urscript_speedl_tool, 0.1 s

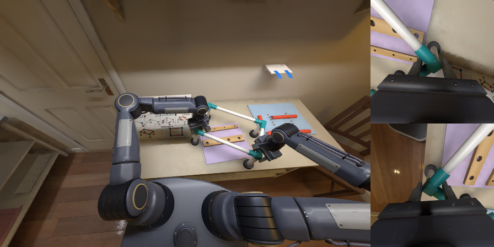R 388 637 250, 0 100 -1, -31 1 95, 50. L 72 639 404, 1 100 -1, -94 0 -34, 50. Base. Camera 781, 0 81 59, 100 0 0

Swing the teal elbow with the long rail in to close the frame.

speedl(in_tool([-0.003, 0.003, 0.002, 0.00, 0.00, 0.00]), a=5) # right
rq_move(163) # right
speedl(in_tool([-0.004, -0.002, 0.008, 0.00, 0.00, 0.00]), a=5) # left
rq_move(163) # left
set_base([0.000, 0.000, 0.00])
